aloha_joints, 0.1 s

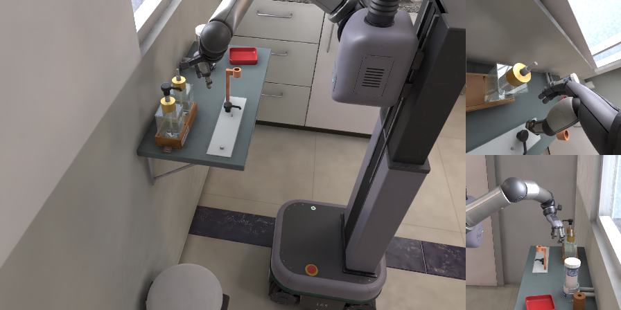R joints 123 3 62 90 100 96 -49, 474 36 127, -7 -5 -100, 54 -84 1, 44, tips 12 11 104, 20 67 105, 6 68 105, -8 34 55. Torso joints 728. Base. Camera 249 934 742, 11 -70 -70, -99 -17 1
[2.147, 0.051, 1.090, 1.570, 1.747, 1.679, -0.858, 0.55, 0.012, 0.011, 0.104, 0.020, 0.067, 0.105, 0.006, 0.068, 0.105, -0.008, 0.034, 0.055, 0.728, 0.000, 0.000, 0.000]

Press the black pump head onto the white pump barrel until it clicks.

[2.116, 0.083, 1.050, 1.778, 1.696, 1.609, -0.775, 0.55, 0.012, 0.010, 0.104, 0.020, 0.067, 0.105, 0.006, 0.067, 0.105, -0.009, 0.034, 0.055, 0.728, 0.000, 0.000, 0.000]
